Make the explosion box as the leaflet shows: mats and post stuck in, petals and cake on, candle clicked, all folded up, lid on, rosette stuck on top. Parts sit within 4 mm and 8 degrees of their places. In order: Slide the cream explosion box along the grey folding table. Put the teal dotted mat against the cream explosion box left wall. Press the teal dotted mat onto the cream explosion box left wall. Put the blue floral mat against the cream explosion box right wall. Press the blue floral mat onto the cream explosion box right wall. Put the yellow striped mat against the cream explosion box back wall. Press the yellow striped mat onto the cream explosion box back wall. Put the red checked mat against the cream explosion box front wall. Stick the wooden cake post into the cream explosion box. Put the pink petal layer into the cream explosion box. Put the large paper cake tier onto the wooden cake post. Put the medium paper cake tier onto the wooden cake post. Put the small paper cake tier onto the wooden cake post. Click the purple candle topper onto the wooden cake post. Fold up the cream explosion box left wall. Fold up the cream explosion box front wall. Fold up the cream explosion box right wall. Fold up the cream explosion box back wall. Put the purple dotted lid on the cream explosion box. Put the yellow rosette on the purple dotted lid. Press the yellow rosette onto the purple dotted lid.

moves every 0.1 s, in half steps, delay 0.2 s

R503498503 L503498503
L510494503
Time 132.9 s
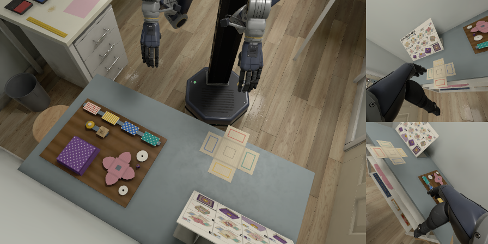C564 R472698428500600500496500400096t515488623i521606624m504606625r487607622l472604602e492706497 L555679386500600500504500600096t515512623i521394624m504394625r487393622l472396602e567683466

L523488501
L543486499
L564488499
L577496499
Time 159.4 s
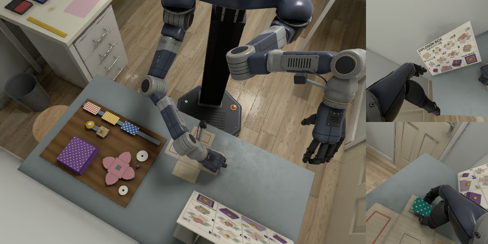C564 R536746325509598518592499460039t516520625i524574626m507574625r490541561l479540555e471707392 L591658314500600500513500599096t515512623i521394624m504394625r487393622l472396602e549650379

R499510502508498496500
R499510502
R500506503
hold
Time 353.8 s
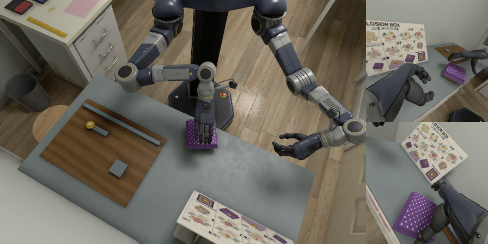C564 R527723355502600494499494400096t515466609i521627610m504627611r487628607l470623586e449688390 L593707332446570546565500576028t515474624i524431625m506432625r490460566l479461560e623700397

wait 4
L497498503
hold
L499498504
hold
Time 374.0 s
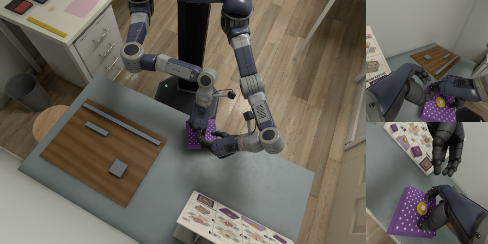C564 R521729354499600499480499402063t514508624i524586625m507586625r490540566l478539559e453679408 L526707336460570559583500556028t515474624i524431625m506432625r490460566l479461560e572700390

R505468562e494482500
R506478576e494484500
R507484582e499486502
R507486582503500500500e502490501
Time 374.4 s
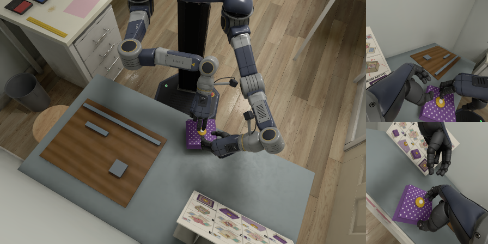C564 R523721364499600498480498402064t514507624i524586625m507586625r490540566l478539559e451675408 L526707336460570559583500556028t515474624i524431625m506432625r490460566l479461560e572700390

R508486580
R508486577
R505490562
R503492539
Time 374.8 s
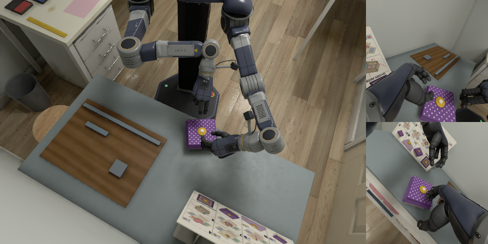C564 R525718381500600499480499402064t515507624i524586625m507586625r490540566l478539559e451673408 L526707336460570559583500556028t515474624i524431625m506432625r490460566l479461560e572700390

R502496520
R499498507
hold
hold
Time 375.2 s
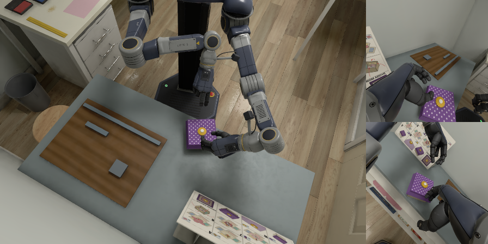C564 R525717388499600500480499402064t515507624i524586625m507586625r490540566l478539559e453673408 L526707336460570559583500556028t515474624i524431625m506432625r490460566l479461560e572700390

R498502487
R496506468e494496500
R495510446
R494512430
R493514421
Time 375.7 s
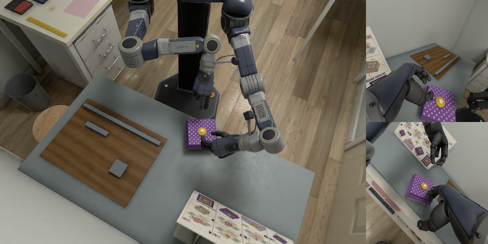C564 R525718383499600500480500402064t515507624i524586625m507586625r490540566l478539559e453672408 L526707336460570559583500556028t515474624i524431625m506432625r490460566l479461560e572700390

R492514420e501510498
R493514421e506504500
R494516424
R495524441
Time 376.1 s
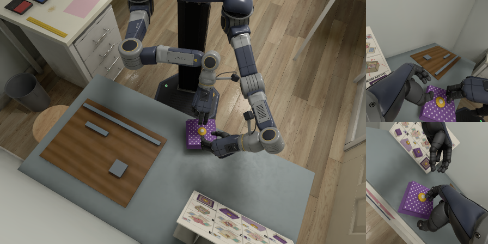C564 R524721365499600500480500402064t515507624i524586625m507586625r490540566l478539559e452674408 L526707336460570559583500556028t515474624i524431625m506432625r490460566l479461560e572700390

R497530463
R499532483
R498530496
R499524504
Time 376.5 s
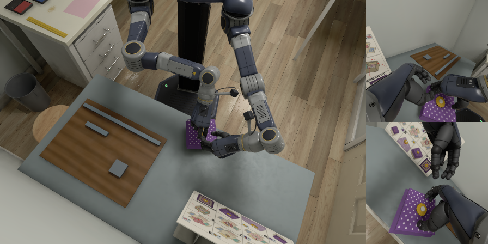C564 R523727354499600500480500402064t515507624i524586625m507586625r490540566l478539559e454677408 L526707336460570559583500556028t515474624i524431625m506432625r490460566l479461560e572700390

R499516504
R497508503498500499500
hold
R496506502
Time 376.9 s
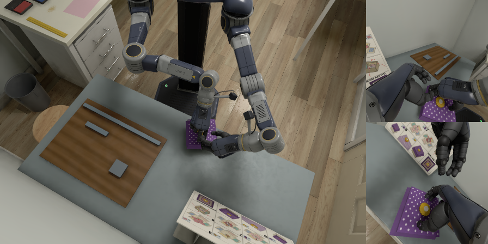C564 R523731353499600499480499402064t514507624i524586625m506586625r490540566l478539559e454680408 L526707336460570559583500556028t515474624i524431625m506432625r490460566l479461560e572700390

R495506503m500501500
R490506505m500502501
R490506505
R490506505m499501501
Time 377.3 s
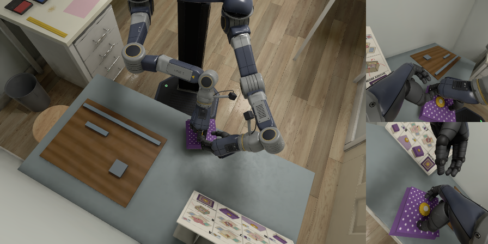C564 R523731354500600499480499402065t516507624i524586625m507586625r490540566l478539559e454680408 L526707336460570559583500556028t515474624i524431625m506432625r490460566l479461560e572700390

R489506504t498501500m499501501
R490506505
hold
hold
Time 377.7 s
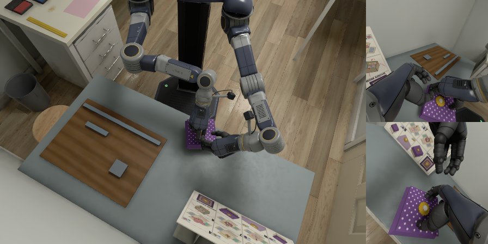C564 R522731354500600499480499402065t516507624i524586625m506587625r490540566l478539559e452681408 L526707336460570559583500556028t515474624i524431625m506432625r490460566l479461560e572700390

Rt497501500
hold
R496500502
R496494502e501490498
R497480503
R499466507t501499500
R500458521m500499499
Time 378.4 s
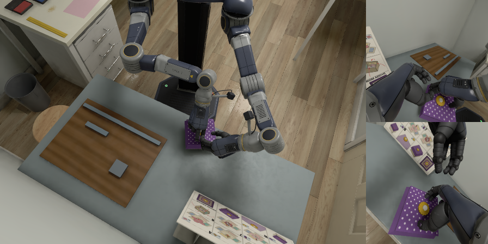C564 R521731354500600499480499402064t514508624i524586625m506587626r490540566l478539559e452680408 L526707336460570559583500556028t515474624i524431625m506432625r490460566l479461560e572700390

R503456539
R507468560
R506480576e497486500
R507486582e499484502
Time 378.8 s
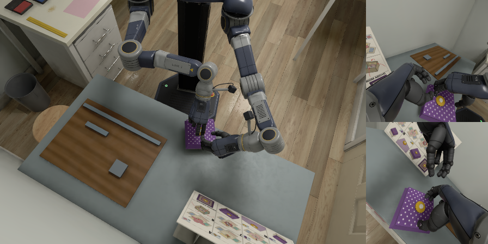C564 R522723358500600499480499402064t514508624i524586625m506586625r490540566l478539559e451676408 L526707336460570559583500556028t515474624i524431625m506432625r490460566l479461560e572700390

R509486583
R508486580
R508484575503500500500
R507490560
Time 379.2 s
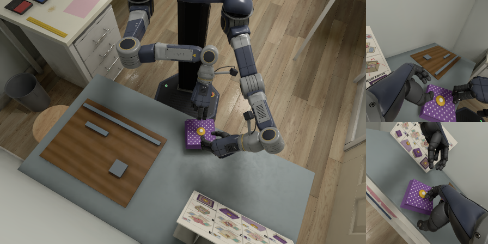C564 R524719375500600499480499402064t515508624i524586625m506586625r490540566l478539559e450673408 L526707336460570559583500556028t515474624i524431625m506432625r490460566l479461560e572700390

R505494541502500501500e513492500
R500496521
hold
hold
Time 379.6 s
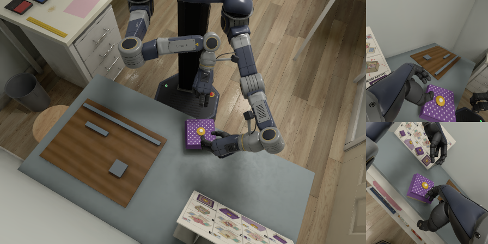C564 R525717387500600500480500402064t515508624i524586625m506586625r490540566l478539559e453672408 L526707336460570559583500556028t515474624i524431625m506432625r490460566l479461560e572700390

hold
hold
hold
hold
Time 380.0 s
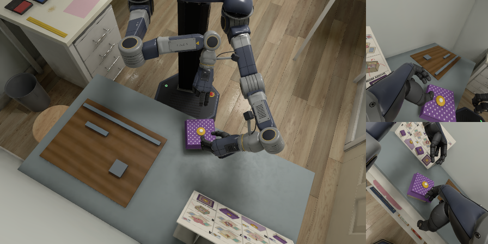C564 R525717388500600500480500402064t515508624i524586625m506586625r490540566l478539559e453672408 L526707336460570559583500556028t515474624i524431625m506432625r490460566l479461560e572700390

hold
hold
hold
hold
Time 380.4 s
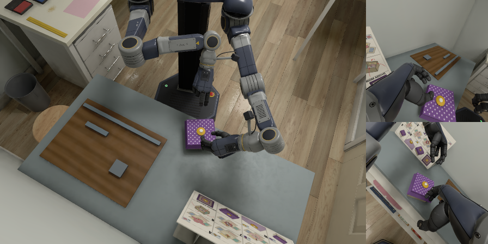C564 R525717388500600500480500402064t515508624i524586625m506586625r490540566l478539559e453672408 L526707336460570559583500556028t515474624i524431625m506432625r490460566l479461560e572700390

hold
hold
hold
hold
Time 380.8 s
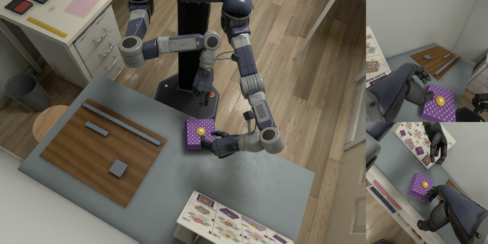C564 R525717388500600500480500402064t515508624i524586625m506586625r490540566l478539559e453672408 L526707336460570559583500556028t515474624i524431625m506432625r490460566l479461560e572700390

done
